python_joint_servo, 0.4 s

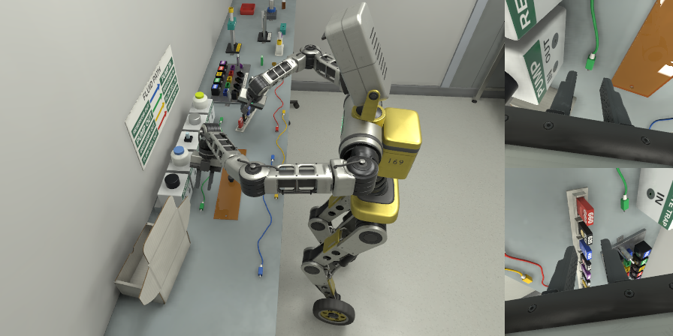R joints 90 46 -92 105 59 -96 145, 512 -263 126, 36 -38 -85, 93 12 34, 32. L joints 86 15 -93 64 67 -101 147, 566 171 86, 9 44 -90, -98 -14 -17, 32. Torso joints 414. Base. Camera 168 928 1047, 18 -66 -72, -97 -24 -3
right.servo_j([1.562, 0.798, -1.605, 1.829, 1.023, -1.679, 2.537])
right.gripper.move(0.032)
left.servo_j([1.507, 0.267, -1.620, 1.109, 1.171, -1.758, 2.570])
left.gripper.move(0.032)
torso.move(0.414)
base.move(0.000, 0.000, 0.000)

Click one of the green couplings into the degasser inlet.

right.servo_j([1.543, 0.592, -1.637, 1.375, 1.009, -1.507, 2.348])
left.servo_j([1.507, 0.267, -1.619, 1.109, 1.172, -1.759, 2.570])
